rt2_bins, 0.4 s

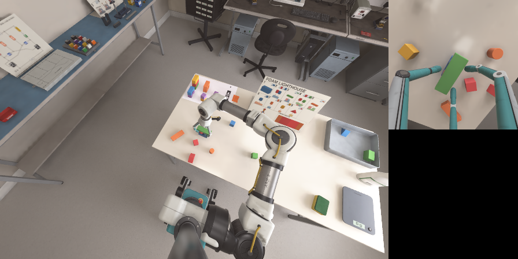R 527 111 84, 0 0 -100, -100 8 0, 65, tips 0 -40 200, 33 19 200, -33 19 199. Camera 132 19 987, 38 16 -91, 38 -93 0

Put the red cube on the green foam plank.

0 118 131 153 129 128 103 156 128 128 128 128 128 128 128 128 128
